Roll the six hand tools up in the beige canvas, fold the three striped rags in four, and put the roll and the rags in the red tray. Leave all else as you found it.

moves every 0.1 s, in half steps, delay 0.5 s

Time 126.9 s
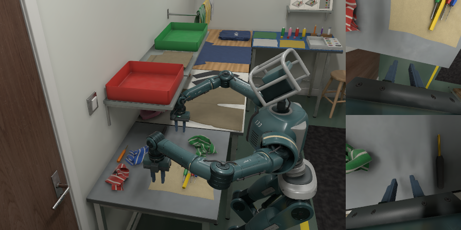C531 R501764652501600500403501523034e569692678 L476739514500600501597500477030e535691468

Re501538506
Re503544506
R498500500e502542502 Le500500500
Re502530500 Le500502500
hold
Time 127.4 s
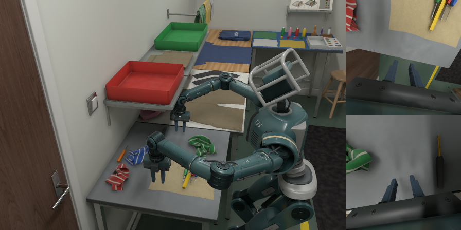C531 R501764652501600500403501523034e569697679 L476738514500600500597500477030e535691468

hold
R500500500
hold
hold
B504500500
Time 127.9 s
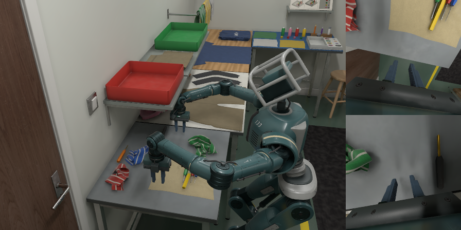C531 R501764652501600500403501523034e570707681 L476739514500600500597500477030e535691468

B516500500
B529500500
B533499500
B524499500
hold
L504496498
hold
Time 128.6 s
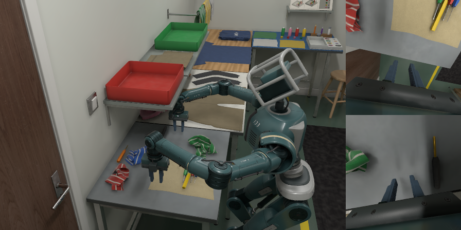C531 R497764653500600500403500523034e567707681 L473738515500600501597500477030e533691468

hold
hold
hold
R494500503
R487502507
